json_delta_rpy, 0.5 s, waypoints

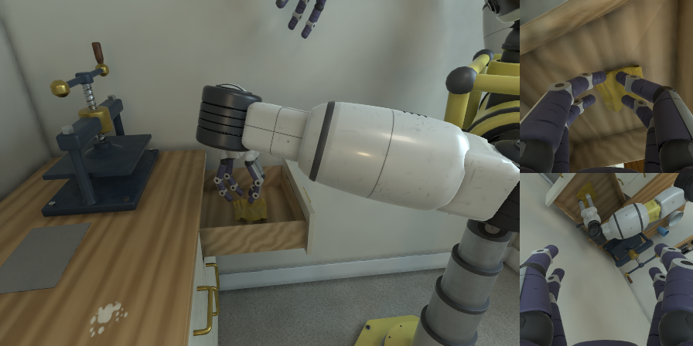R 654 86 1360, 39 42 -82, -20 91 36, 202, tips 29 -117 235, 29 116 235, -29 116 235, -29 -116 235. L 775 204 731, -8 6 -99, -92 -40 5, 18, tips 29 31 234, 29 -13 235, -29 -38 234, -29 50 234. Camera 82 948 1350, 56 -69 -46, -78 -62 -1

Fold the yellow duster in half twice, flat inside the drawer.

{"right": {"position": {"x": -0.3, "y": 0.3, "z": 0.0}, "thumb": {"thumb_x": 0.0, "thumb_y": 0.1, "thumb_z": 0.0}, "index": {"index_x": 0.0, "index_y": -0.1, "index_z": 0.1}, "middle": {"middle_x": 0.0, "middle_y": -0.1, "middle_z": 0.1}, "ring": {"ring_x": 0.0, "ring_y": 0.1, "ring_z": 0.0}}, "left": {"position": {"x": -1.6, "y": 1.7, "z": -19.8}, "rotation": {"roll": -0.7, "pitch": 1.7, "yaw": -0.1}, "thumb": {"thumb_x": 0.0, "thumb_y": 0.5, "thumb_z": -0.1}, "index": {"index_x": 0.0, "index_y": -0.7, "index_z": 0.0}, "middle": {"middle_x": 0.0, "middle_y": -0.4, "middle_z": 0.1}, "ring": {"ring_x": 0.0, "ring_y": -0.3, "ring_z": 0.0}}}
